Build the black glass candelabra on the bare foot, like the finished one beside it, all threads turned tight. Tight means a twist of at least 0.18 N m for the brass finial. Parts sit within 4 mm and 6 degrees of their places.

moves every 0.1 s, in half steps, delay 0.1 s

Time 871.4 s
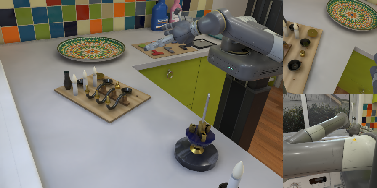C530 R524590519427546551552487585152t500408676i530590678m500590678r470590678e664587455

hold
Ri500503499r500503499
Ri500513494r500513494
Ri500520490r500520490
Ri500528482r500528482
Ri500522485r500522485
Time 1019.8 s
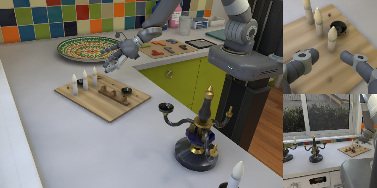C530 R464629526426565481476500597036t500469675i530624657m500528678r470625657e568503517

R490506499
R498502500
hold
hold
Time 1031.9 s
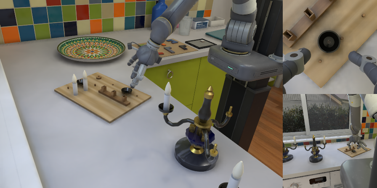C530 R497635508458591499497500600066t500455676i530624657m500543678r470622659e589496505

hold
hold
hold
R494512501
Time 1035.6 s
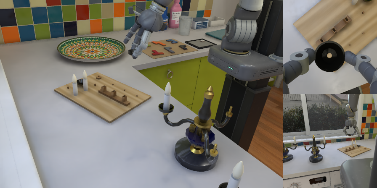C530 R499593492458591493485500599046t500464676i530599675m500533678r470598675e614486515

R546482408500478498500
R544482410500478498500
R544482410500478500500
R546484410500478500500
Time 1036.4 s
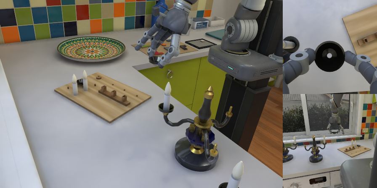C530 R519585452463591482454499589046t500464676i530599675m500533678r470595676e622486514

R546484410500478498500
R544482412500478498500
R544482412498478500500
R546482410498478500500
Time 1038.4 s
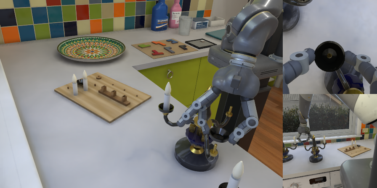C530 R556605378480592466412498548046t500464676i530599675m500533678r470595676e624508477

hold
hold
R500500500
R500504502
R500508502
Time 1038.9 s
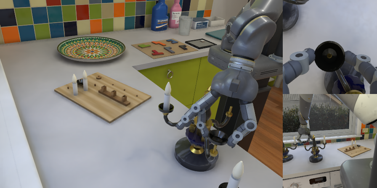C530 R556607378480592465412499548046t500464676i530599675m500533678r470595676e624508476

R502510502500500502500
R502510502
R502510502
R500510500
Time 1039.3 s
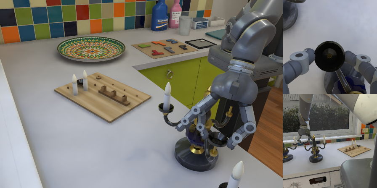C530 R556609378479591465412498548046t500464676i530599675m500533678r470595676e625508476

R498510500
R500508500
R500508502
R500508502
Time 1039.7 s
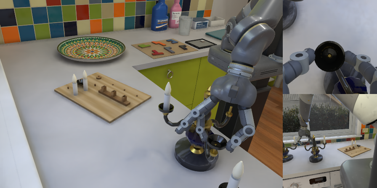C530 R556612378479591465412498548046t500464676i530599675m500533678r470595676e625509475

R500510502
R500510500
R500508500
R500508500
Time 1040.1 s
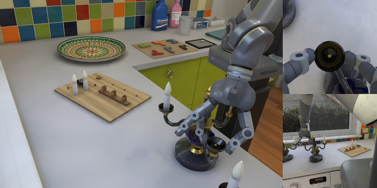C530 R556614379479591465412498548046t500464676i530599675m500533678r470595676e624510475

R500510502
R500510502
R500510502
R500508502
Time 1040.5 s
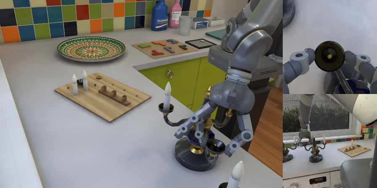C530 R556616379479591465412498548046t500464676i530599675m500533678r470595676e624510474

hold
hold
R500500500498500500500t500508498m500487497
Rt500503499m500496499
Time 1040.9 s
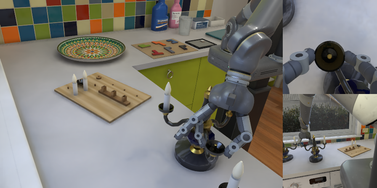C530 R556617379479591465412498548046t500464676i530599675m500533678r470595676e624511474

Rt500499500m500501500
Rt500498500m500502500
Rt500497500m500503500
Rt500496500m500504500
R500488502t500491500i500513492m500508500r500515492
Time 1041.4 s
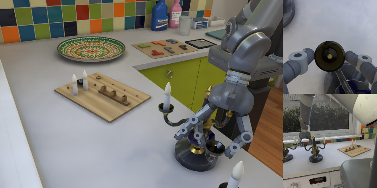C530 R556617379479591465412498548052t500461676i530599675m500536678r470595676e624510474

R500474502t500493500i500519488r500517491
R501462504t500495500i500519487r500517490
R503460505i500512491r500516489
R504470503i500506495r500514490
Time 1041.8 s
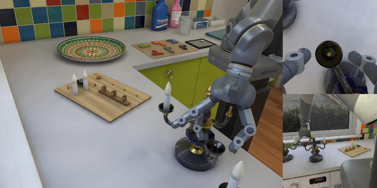C530 R556611379479591464412498548065t500455676i530617664m500543678r470611667e624508476

R502480502r500510492
R500490502502500500500r500505496
Ri500505496r500502498
R500500500i500505496r500504496
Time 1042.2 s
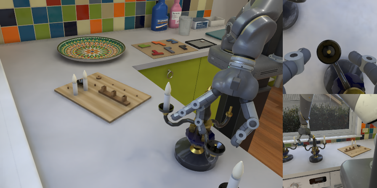C530 R556607380479591465412498548066t500454676i530620661m500543678r470622660e625507478

Rr500503497
R498496500r500504497
R500482500i500502498r500504496
R500462500r500503497
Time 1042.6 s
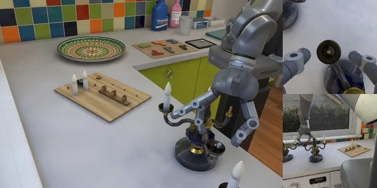C530 R556606380479591465412498548066t500454676i530623659m500543678r470623658e625507478

R500436502r500501499
R495414505
R490402513
R485402522e499476530
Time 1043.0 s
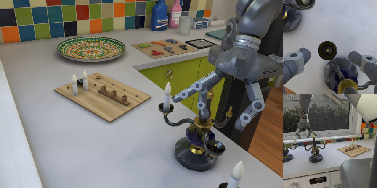C530 R556591380479591465412498548066t500454676i530623659m500543678r470625656e625503482

R473408534500500500500
R465420545
R453440560498500502500
R443462572
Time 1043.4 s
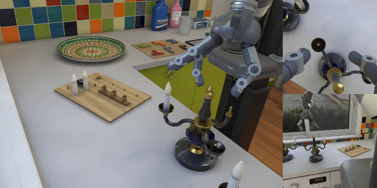C530 R549572389478591464412498548066t500454676i530623659m500543678r470625657e624497490

R439484580
R437502580498500500500
R438516578498500502500
R437524580
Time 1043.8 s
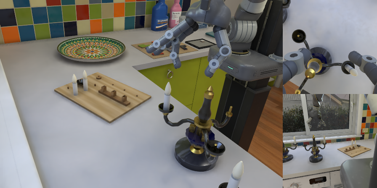C530 R536570406478590462412498547066t500454676i530623659m500543678r470625657e619491501

R439530580500500502500
R440534578
R440534578498502502500e481496515
R438534578
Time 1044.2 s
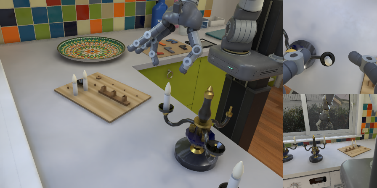C530 R522576423477589462412497547066t500454676i530623659m500543678r470625657e614489508

R440534578
R440534578500500502500
R440534578498500502500
R440534578498502502500
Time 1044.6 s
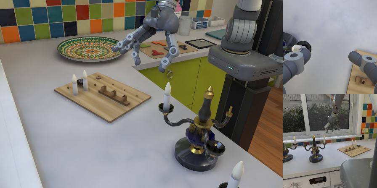C530 R509584440476589461412497547066t500454676i530623659m500543678r470625657e609489510

R440534578
R438534578500500502500
R440534576497500504500
R440534578
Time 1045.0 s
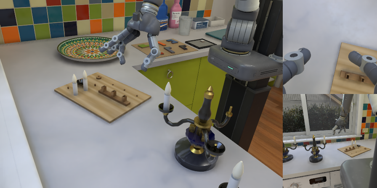C530 R495592457475588460412497548066t500454676i530623659m500543678r470625657e600490511

R442534578e454518495
R440534578498502502500e450520494
R438534576
R440532578498500502500
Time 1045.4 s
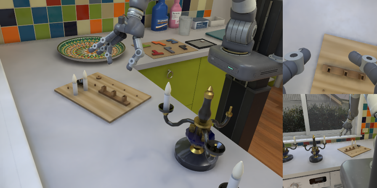C530 R482599474474587458413497548066t500454676i530623659m500543678r470625657e590494510

R442534578498500502500
R440534578
R440534576497500504500
R440534578
